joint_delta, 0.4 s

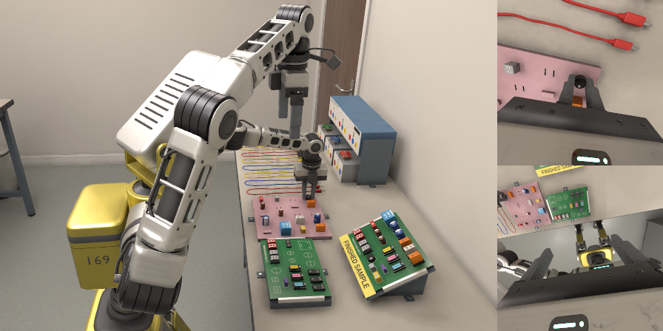R joints 160 -13 -130 48 -8 110 -132, 338 52 476, 0 0 -100, 0 -100 0, 110. L joints 86 52 -101 51 97 -78 -95, 528 478 19, 0 0 -100, 100 -5 0, 21. Torso joints 412. Base. Camera 149 -753 793, 11 88 -46, 99 -12 1

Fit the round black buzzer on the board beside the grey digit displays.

R500500500497500502500500 L569543482617491460573479 T499
